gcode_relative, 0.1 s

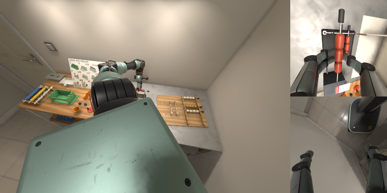R 224 -276 975, -3 -12 -99, -7 99 -12, 126, tips 0 -75 146, 12 74 147, -12 74 147. L 278 647 981, -17 -24 -96, -54 -79 29, 16, tips 0 18 145, 12 -15 147, -12 -16 146. Base. Head 66 52. Camera 82 70 1659, 25 55 -79, 91 -41 0

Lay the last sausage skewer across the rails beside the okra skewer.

T2 G91 G1 X-1.1 Y0.6 Z-4.2 A-0.1 B-0.2 C0.0 S1.7
